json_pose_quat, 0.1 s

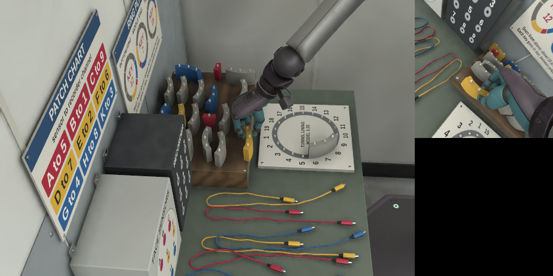R 603 104 61, -5 -1 -100, 98 21 -5, 3, tips 15 33 124, 16 59 126, 7 44 68, -10 40 61, -21 39 55. Base. Camera 522 1101 1064, 13 -69 -71, -99 -12 -7
{"arm": {"position": [0.603, 0.104, 0.061], "rotation": [0.015, -0.629, -0.777, 0.019], "gripper": 0.003, "thumb": [0.015, 0.033, 0.124], "index": [0.016, 0.059, 0.126], "middle": [0.007, 0.044, 0.068], "ring": [-0.010, 0.040, 0.061], "little": [-0.021, 0.039, 0.055]}, "base": [0.000, 0.000, 0.000]}

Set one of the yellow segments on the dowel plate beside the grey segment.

{"arm": {"position": [0.547, 0.072, 0.063], "rotation": [0.019, -0.636, -0.772, 0.016], "gripper": 0.001, "thumb": [0.016, 0.044, 0.121], "index": [0.017, 0.048, 0.121], "middle": [0.007, 0.044, 0.065], "ring": [-0.010, 0.041, 0.058], "little": [-0.021, 0.039, 0.054]}}
